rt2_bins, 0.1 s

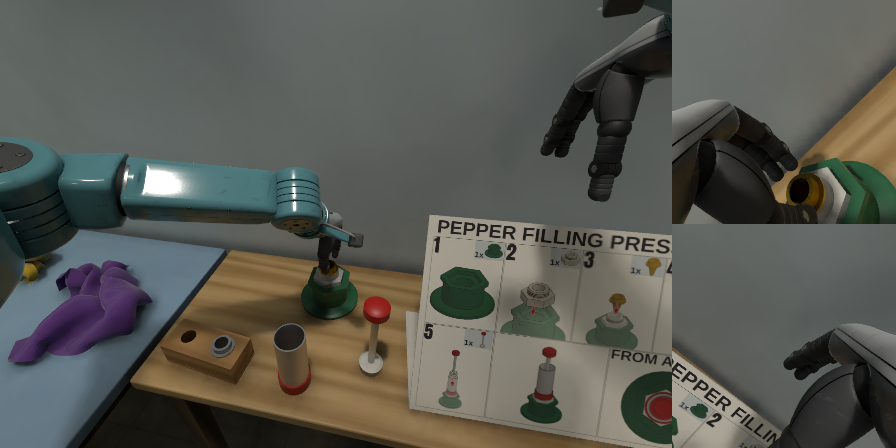R 544 -162 372, 0 0 -100, 100 0 0, 96, tips 15 -12 123, 21 106 124, 4 106 125. L 624 135 112, 3 1 -100, -100 2 -3, 34, tips 16 -22 124, 21 -71 126, 4 -72 125. Base. Camera 190 20 498, 81 19 -56, 23 -97 0

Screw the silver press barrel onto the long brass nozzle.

0 128 128 128 128 128 128 0 128 128 128 128 128 128 128 128 128 116 129 134 128 129 140 96 128 131 128 128 126 128 128 126 128 128 128 128
